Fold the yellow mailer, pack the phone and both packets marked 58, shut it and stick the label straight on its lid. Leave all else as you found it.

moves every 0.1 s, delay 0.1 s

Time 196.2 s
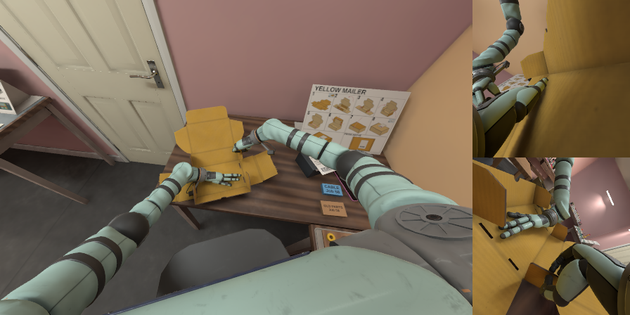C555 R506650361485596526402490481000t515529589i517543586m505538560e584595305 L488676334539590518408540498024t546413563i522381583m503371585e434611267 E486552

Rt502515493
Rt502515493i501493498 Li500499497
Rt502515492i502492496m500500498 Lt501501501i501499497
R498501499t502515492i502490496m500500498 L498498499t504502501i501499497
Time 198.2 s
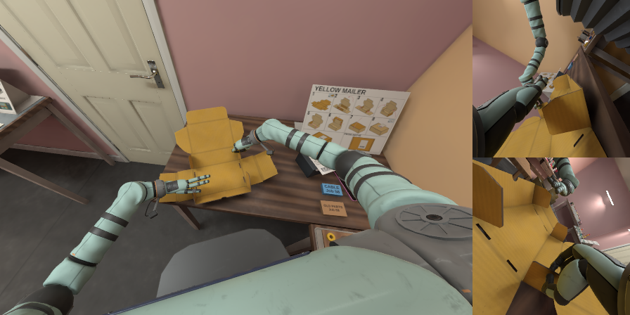C555 R505650361485595526402489481000t513532589i516544590m505538552e583595306 L457654314542583537416551480026t547413562i523378580m503371585e402618226 E486552

L497504496500499499500
hold
hold
R500502495501499500500i503487489 L500499499
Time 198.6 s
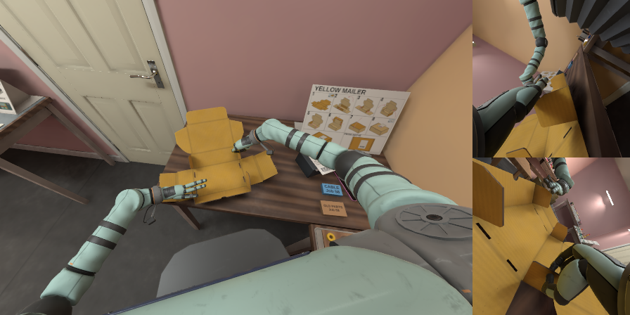C555 R505650361485595526402489481000t513532589i516544590m505538552e583595306 L456655313543583537417552479026t547413562i523378580m503371585e402618225 E486552

R500503490502499500500
R502505486503500500500
R504507484504501501500
R505509483504500501500t504512495
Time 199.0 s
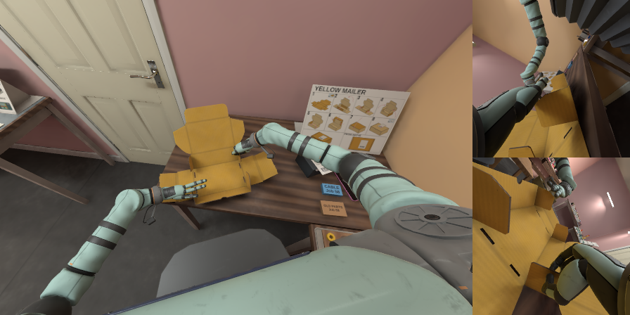C555 R506651356484594530402490481000t513532589i516544590m505538552e588596303 L456655313542583537417552479026t547413562i523378580m503371585e402618225 E486552

R505510483504500501500
R504512484504500501500
R504512485504500501500
R503513486504500500500
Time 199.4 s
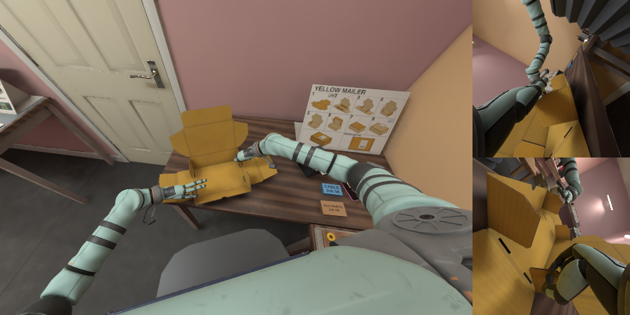C555 R507655350483592536402489481000t514532590i516544589m505538552e592599297 L456655313542583537417552479026t547413562i523378580m503371585e402618225 E486552

R503512488504501500500
R502508493
R501503497501500501500
hold
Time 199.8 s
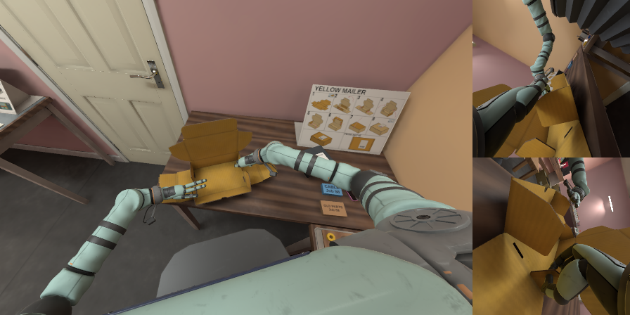C555 R508658347483590541402490481000t514532590i516543589m505538552e594602294 L456655313542583537417552479026t547413562i523378580m503371585e402618225 E486552

hold
R500502499 L499503501501498500500
R500504499 L499507504500498500500
Ri503487489 L498507510495502499500
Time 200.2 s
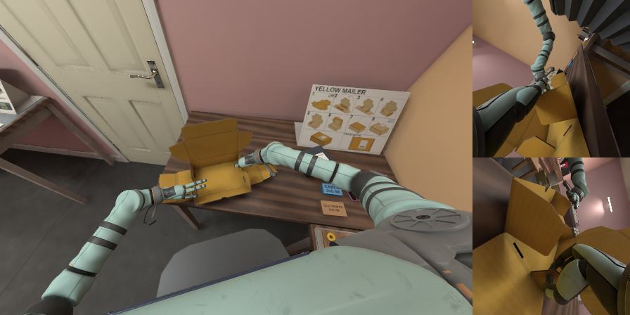C555 R508658347482590541402489481000t514532590i516543589m505538551e594602294 L456657314542583538417552478026t547413562i523378580m503371585e404619225 E486552

L497505516489506497500
L497504518487508497500
L498505518487509497500
L498506517486508497500
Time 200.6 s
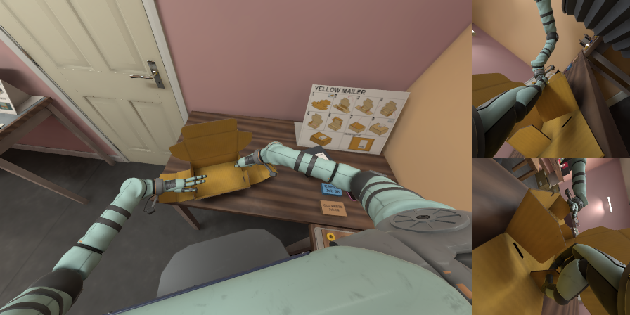C555 R508658347482590541402489481000t514531590i516543589m505538551e593602294 L455660320549585518418552478025t547412561i523378580m503371585e404615242 E486552

L499508515486508497500t500501502
L499510513488508497500
L499513511490506498500
L499514507493504499500t498500502
